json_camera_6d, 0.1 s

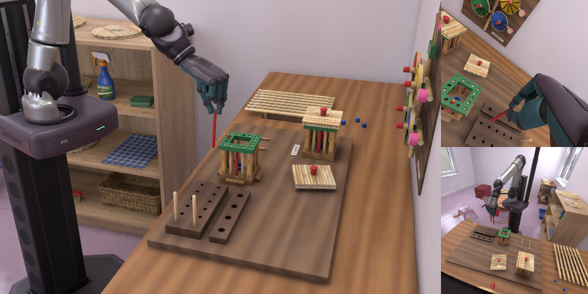R -12 -91 1135, 8 90 42, 94 7 -34, 0, tips 15 37 124, 16 55 126, 6 45 64, -10 41 58, -21 41 52. Base. Camera 684, 0 -89 -45
{"arm": {"position": [-0.012, -0.091, 1.135], "rotation": [0.336, -0.421, 0.843, 0.938, 0.070, -0.339], "gripper": 0.000, "thumb": [0.015, 0.037, 0.124], "index": [0.016, 0.055, 0.126], "middle": [0.006, 0.045, 0.064], "ring": [-0.010, 0.041, 0.058], "little": [-0.021, 0.041, 0.052]}, "base": [0.000, 0.000, 0.000]}

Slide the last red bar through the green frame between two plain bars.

{"arm": {"position": [0.029, -0.121, 1.196], "rotation": [0.277, -0.436, 0.856, 0.957, 0.047, -0.286], "gripper": 0.000, "thumb": [0.016, 0.045, 0.122], "index": [0.017, 0.046, 0.124], "middle": [0.006, 0.045, 0.064], "ring": [-0.011, 0.042, 0.057], "little": [-0.021, 0.041, 0.052]}, "base": [0.000, 0.000, 0.000]}
